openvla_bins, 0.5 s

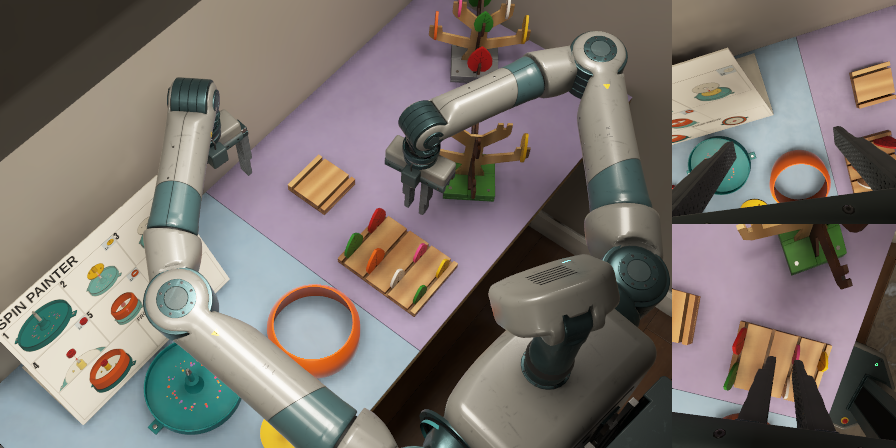R 164 -42 1723, 4 51 86, 84 45 -31, 22. L -224 -68 1598, 3 52 86, 75 -58 33, 128. Camera 1636, -3 -51 -86

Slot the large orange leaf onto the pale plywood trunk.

78 179 146 128 138 144 44 128 128 128 128 128 128 255
